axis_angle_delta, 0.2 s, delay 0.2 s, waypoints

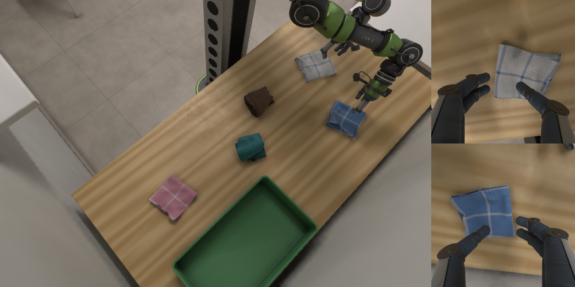R 580 -72 852, 0 0 -100, -15 99 0, 44, tips 0 -31 145, 12 30 146, -12 30 146. L 376 61 853, 2 5 -100, -46 -89 -5, 44, tips 0 31 145, 12 -30 147, -12 -30 147. Base. Camera 477 -796 1750, -21 25 -94, 75 66 1

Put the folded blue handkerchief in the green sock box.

right position: 0.0 0.4 0.0; rotation: -0.99 -0.07 0.13 0.4; gripper: 4.4; thumb: 0.0 0.0 0.0; index: 0.0 0.0 0.0; middle: 0.0 0.0 0.0
left position: 0.0 0.3 -0.1; rotation: -0.94 0.26 0.21 0.2; gripper: 4.3; thumb: 0.0 0.0 0.0; index: 0.0 0.0 0.0; middle: 0.0 0.0 0.0
